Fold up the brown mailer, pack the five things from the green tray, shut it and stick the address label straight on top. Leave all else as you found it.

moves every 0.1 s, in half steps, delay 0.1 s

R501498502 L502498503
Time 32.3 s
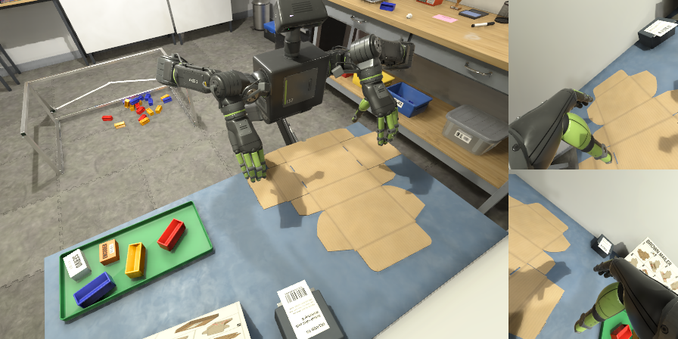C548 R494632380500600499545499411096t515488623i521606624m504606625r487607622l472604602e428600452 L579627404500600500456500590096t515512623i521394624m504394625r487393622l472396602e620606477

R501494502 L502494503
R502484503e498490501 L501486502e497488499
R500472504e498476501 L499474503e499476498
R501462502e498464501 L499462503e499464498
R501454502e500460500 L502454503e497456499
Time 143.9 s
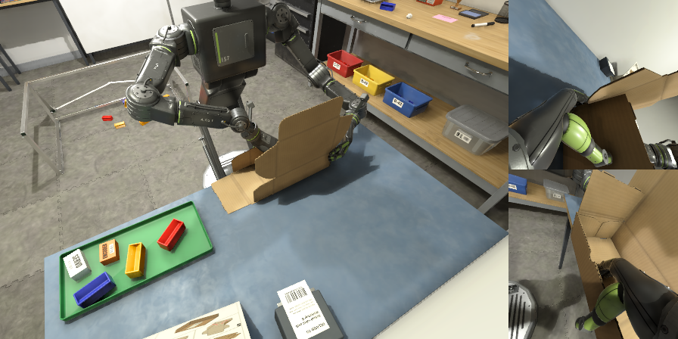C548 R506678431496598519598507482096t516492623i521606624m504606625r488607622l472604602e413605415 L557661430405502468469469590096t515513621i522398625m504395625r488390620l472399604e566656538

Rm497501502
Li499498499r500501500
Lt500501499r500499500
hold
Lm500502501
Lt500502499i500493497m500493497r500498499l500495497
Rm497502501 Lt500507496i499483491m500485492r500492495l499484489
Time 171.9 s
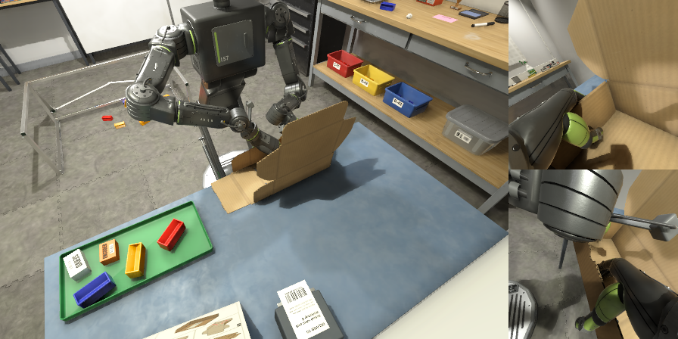C548 R505678431496598519598507482096t516492622i521606624m503608625r488607622l472604602e413605415 L554678434534589470406535498024t515472624i521433625m504435625r488435621l472433609e539665517

Rt499500500
Rm500493502
Rm499493503
hold
hold
Rm500492502
Rm500492502
hold
hold
hold
hold
Rm500492502
hold
Rm500491502
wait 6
Rm499490502
hold
hold
Rm499490503
hold
hold
hold
hold
Rm500489502
hold
hold
hold
hold
Rt500500501
hold
hold
Rt500501500
hold
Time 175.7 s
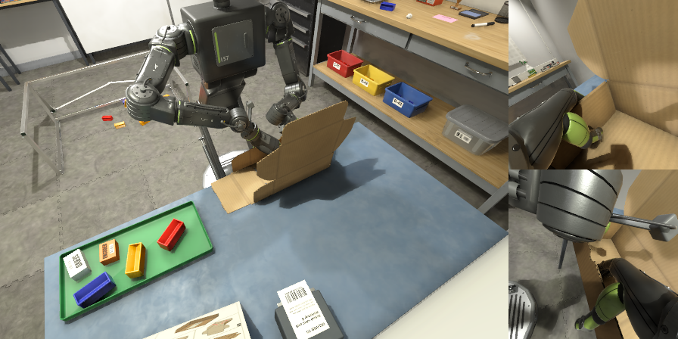C548 R505678431496598519598507481096t516492623i521606624m504607625r488607622l472604602e413605415 L554678434534589470406535497023t515472624i521435625m504435625r488434621l472433609e539665517

hold
Rt500501500
hold
Rm500489502
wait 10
Rm500488502
hold
Rm500488503
hold
hold
hold
hold
hold
hold
hold
Rm499488502 L506508499496496509500t500504500i500496500m500496500r500496500l501496500
L508482493498494522500
L510446492497494520500
L505422497500496516500
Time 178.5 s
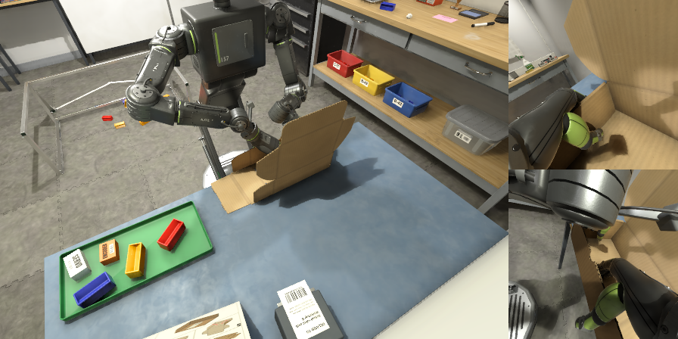C548 R506678431497598519598507481096t516492623i521606624m504606625r488607622l472604602e413605415 L555677433526592471404526496028t515475624i521432625m504432625r488431621l472430609e539664515

L502410499499498514500l500499500
L505412504497502515500t500506500i500493500m500493500r500493500l500493500e468490463
Rm499490502 L524436530487524521500t500518500i500481500m500482500r500482500l500482500e478518519
L545460560473546529500t500529500i500471500m500473500r500472500l500478498e518536582
L557468569463554532500t500529499i500472499m500474501r500477501l500479494
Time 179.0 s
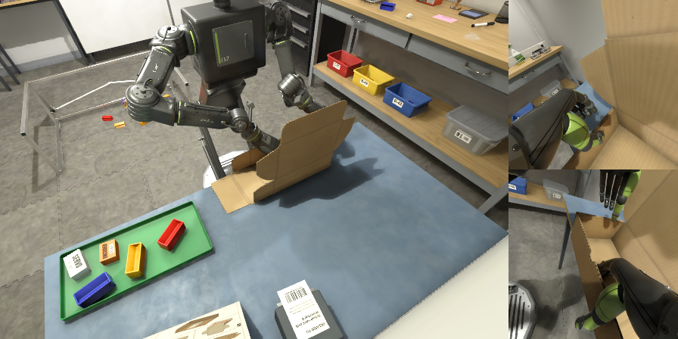C548 R506678431497598519598507482096t516492623i521606624m505606625r488607622l472604602e413605415 L557656434508594467400509500046t515483624i521422625m504422625r488422622l472420610e536662509

L554470559461554533500m500481500r500485500l500487495
L549472544461552533500r500491499l500492496
Rm499491503 L545474528460552536500r500494499l500494497
L546478518459552541500
L550480507457552547500
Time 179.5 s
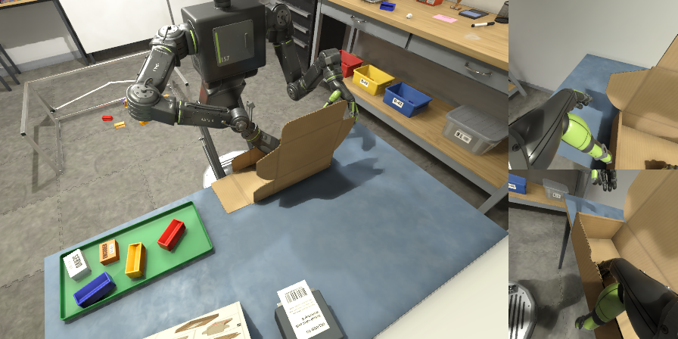C548 R506678431496598519598507482096t516492623i521606624m504605625r488607622l472604602e413605415 L569648447459573445414489549096t515512623i521394624m504394626r488395622l472396603e544667531

L554480491455552548500
Rm499491502 L555482451463540537500
Rm499492502 L547486419477526524500
L506492428490512510500
L465498458
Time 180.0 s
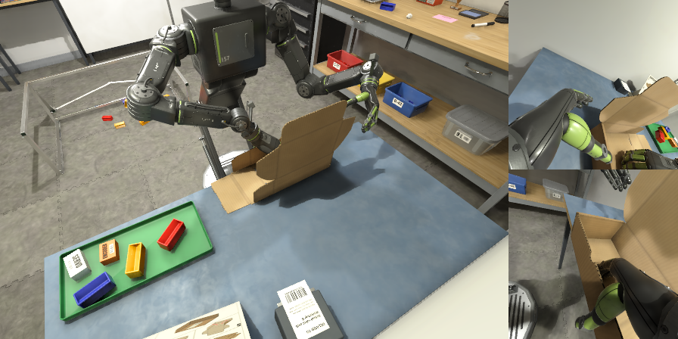C548 R506678431496598519598507482096t516493623i521606624m504605625r488607622l472604602e413605415 L582642439419532452445487583096t515512623i521394624m504394626r488394621l472396602e555660523

Rt499501500m499494502 L442500473
L442498482e478514510
L448498509e483520530
Rm499494502 L455500539500498500500e477528545
L453502551497494499500e474530565
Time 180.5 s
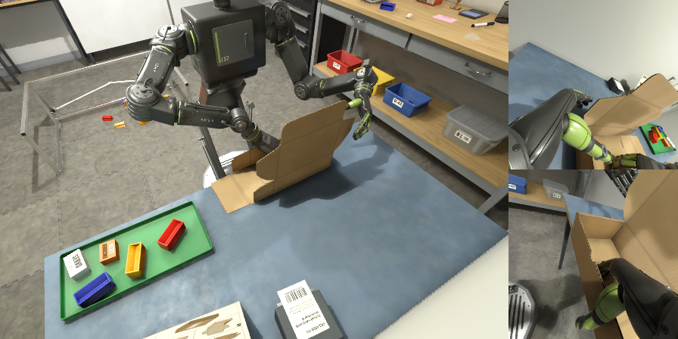C548 R506678431496598519598507482096t515493623i521606624m504605625r488607622l472604602e413604415 L570642433418531452446487583096t515512623i521394624m504394626r488394621l472396602e551662523

L448504547495492496500e469530572
L440504536498486492500e461526565
L433500523501482490500e462520560
Rm499495502 L429494508504484486500e469514535
L426488491507486484500e486506512
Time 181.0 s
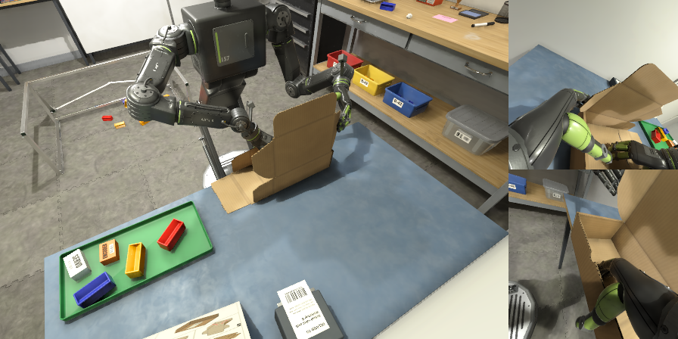C548 R506678431496598519598507482096t515493623i521606624m504605625r488607622l472604602e413604415 L556643443426535442436492576096t515512623i521392623m504392625r487393621l472396602e541670540

L432486472507486484500i501504501m501503500e494502490
Rm499496502 L441486460507484484500i502505502m500501500e501496472
Rt501500500 L450486448507484487500i503506502e512492459
L460488440507484487500e523486451
L473494435508484489500i502505502e532480443
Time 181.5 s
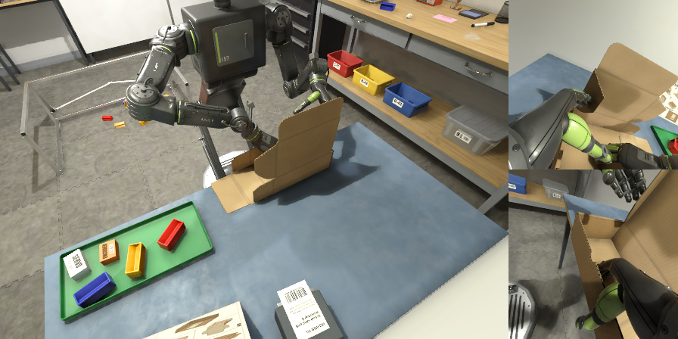C548 R506678431496598519598507482096t515493623i521606624m504606625r488607622l472604602e413604415 L541640436442548434424496565096t515512623i520393624m504394625r487393621l472396602e540670537

Rt500497501 L485496433508484489500e535474439
Rt499496500m499496502 L499500432508484489500i501501500e532472439
Rt499497500 L507504434509486491500e529468441
Rt499497499 L515512437513490490500i501498499e530466442
L520514441513492490500i500497499e519468448
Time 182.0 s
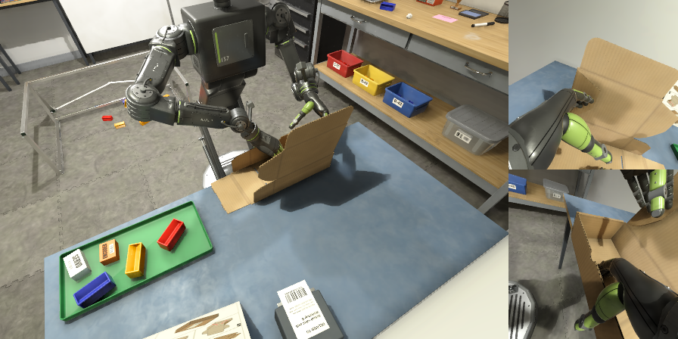C548 R506678431496598519598507482096t516489623i521606624m504606625r488607622l472604602e413604415 L538640418457558431415499553096t515512623i522399625m504394625r487393621l472396602e548663521

L516512459510494492500i500497499
L507508480505498497500i499498500m501497500
L502504492502500499500m501496500e506494494
Rt500501500 L502502495502500499500r501498500e511492496
L503502494502498499500m501496499e509494495
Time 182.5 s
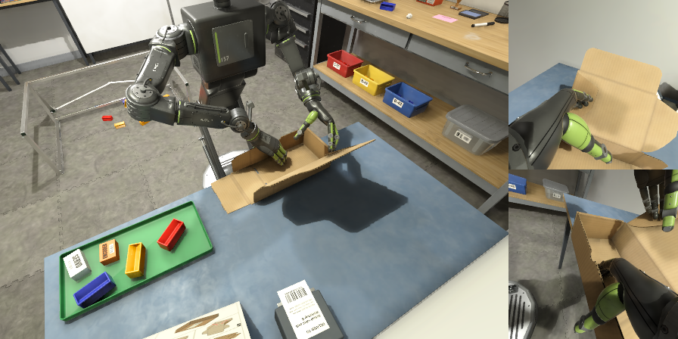C548 R506678431496598519598507482096t515487622i521606624m504606625r488607622l472604602e413604415 L542643409464565434413500548096t515512623i522394624m504396626r487394622l472396602e551658513

L503504494
L502504492500500500500m500495499
L503502501
L497492540493510508500r500497499
L495484585486522517500
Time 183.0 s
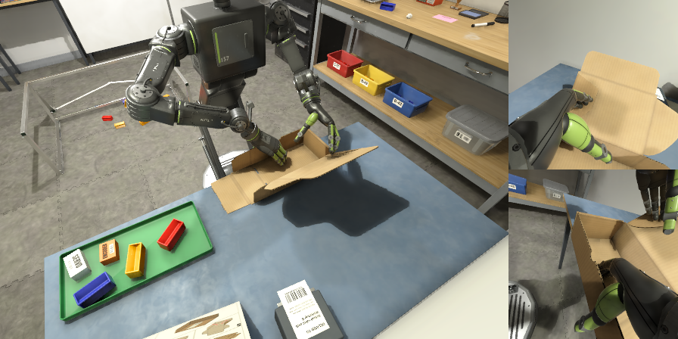C548 R506678431496598519598507482096t515488623i521606624m504606625r488607622l472604602e413605415 L542643408465566434412501547096t515512623i521395624m504393625r488394622l472396602e552657512

Rm498496502 L497480607485530518500r499500500
L507480608487530514500m499499500r500501500e550502619
Rm498496502 L535488595496532505500m499501500
L565494580507534492500m500502501r500501500
L585492567526536465500m500502501
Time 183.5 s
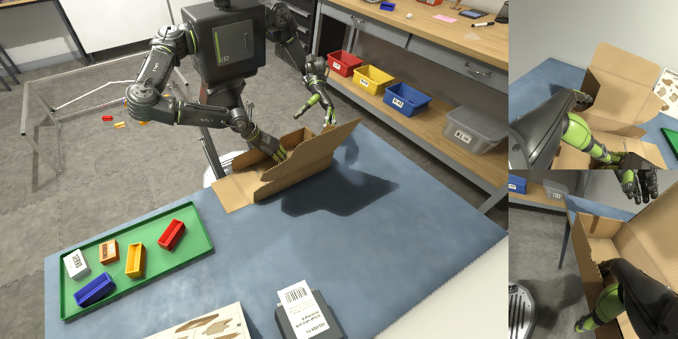C548 R506678431496598519598507482096t515488623i521606624m504606625r488607622l472604602e413604415 L544639432444556439425497566096t515512623i521395624m504391625r488393621l472396603e563658539

L585488558540536444500m500502500
L554488536530524458500
hold
L499500503
hold
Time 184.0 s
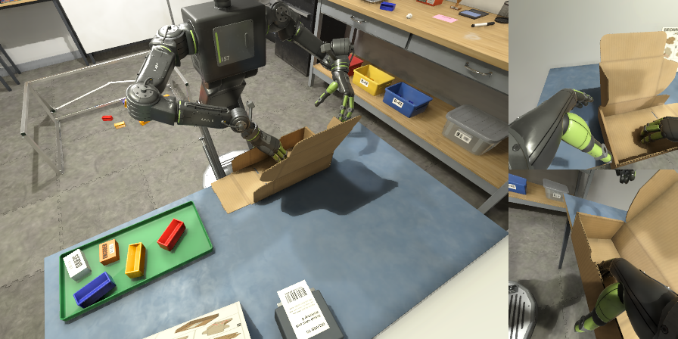C548 R506678431496598519598507482096t515488622i521606624m504606625r488607622l472604602e413604415 L560639445453582467442500582096t515512623i521395624m504394625r487393621l472396603e581640546

hold
Rm499497501
hold
L497498499502500499500
hold
hold
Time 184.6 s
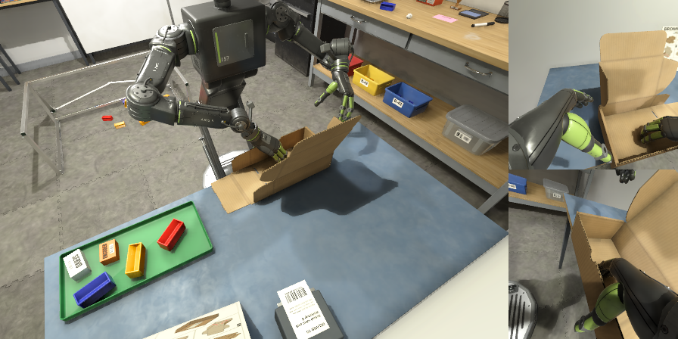C548 R506678431496598519598507482096t515488622i521606624m504606625r488607622l472604602e413604415 L559639446453582467442500582096t515512623i521395624m504394625r487393621l472396603e581640546

Rm498497502
hold
hold
hold
Rm499498503
hold
hold
hold
hold
hold
Rm499498501
hold
hold
hold
hold
hold
hold
hold
hold
Rm498499501
hold
hold
hold
Rm498498502
hold
hold
hold
hold
Rm499498502
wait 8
Rm499499503
hold
hold
hold
Rm498499501
hold
hold
Rm498499501
hold
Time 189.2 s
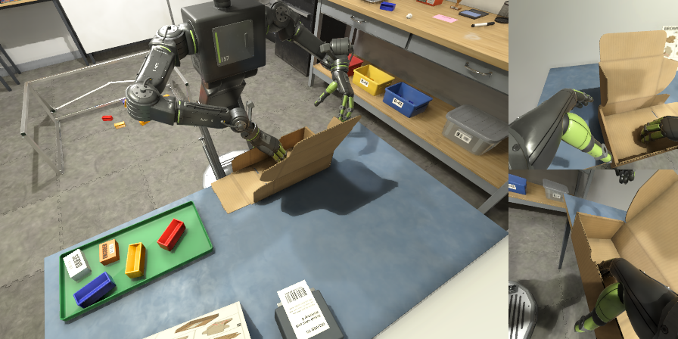C548 R506678431496598519598507482096t515488622i521606624m504606625r488607622l472604602e413604415 L559639446453582467442500582096t515512623i521395624m504394625r487393621l472396603e581640546

hold
Rm499499501
hold
hold
hold
Rm498499501
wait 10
Rm499498502
hold
hold
hold
hold
hold
hold
hold
Rm498498503
hold
hold
hold
hold
Rm499499501
hold
hold
R490470508
R491418505 L498500501498504497500
R496380493502498503500m500500499 L484504509496526477500
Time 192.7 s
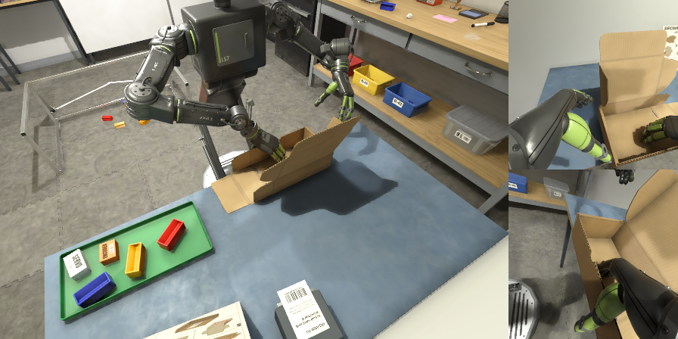C548 R505673431494598520598510481096t515488623i521606624m503606627r488607622l472604602e413603415 L560639445453582467443500582096t515512623i521395624m504394625r487393621l472396603e581640546

R486382483e476438502 L471508518494550456500e506490506
R469412449498494497500m501501499 L464510522491560446500e513478516
R454450413499492489500 L462512523490562444500
R440478396506506485500 L463512520490562444500
R434494397514524483500 L461514517491564446500
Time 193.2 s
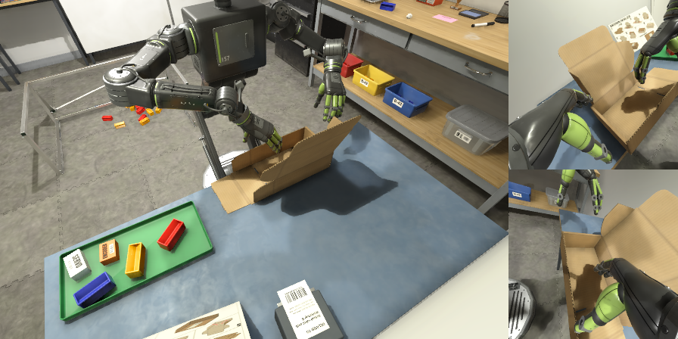C548 R498651418498598520599505485096t515488623i521606624m504606626r488607622l472604602e403592416 L553643450479595477491521597096t515512623i521395624m504394625r487393621l472396603e584636549

R434504418524548485500 L460516515492564445500
R436510442533566489500 L456516511493564447500
R440510458536574491500e439500529 L451520498493566451500
R445510467537576493500e443492529 L444524481496568456500
R447510470537576493500 L434528452502564467500
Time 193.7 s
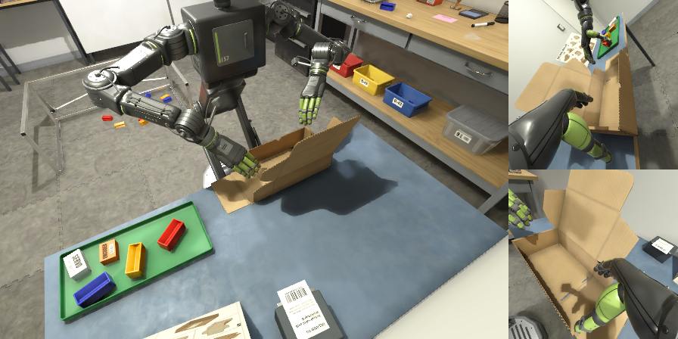C548 R482652400525589539578505437096t515488623i521606624m504606626r488607622l472604602e383597423 L542648451512596473558515580096t515512623i521395624m504394625r487393621l472396603e586633545

R448514472539576492500 L430534427506556478500
R447512470538576490500 L446552420510542490500
R450512475535570492500 L472578429515530498500
R471504489522544495500 L500596443516516505500
R491500500 L518600458514504508500
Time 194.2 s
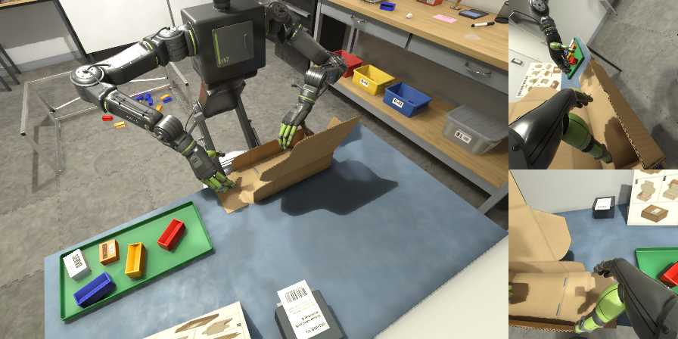C548 R470655392559571538525528408096t515488623i521606624m504606626r488607622l472604602e371597431 L529663432514596477587499550096t515512623i521395624m504394625r487393621l472396603e578637519

L518566479508498507500
L509524495
hold
hold
hold
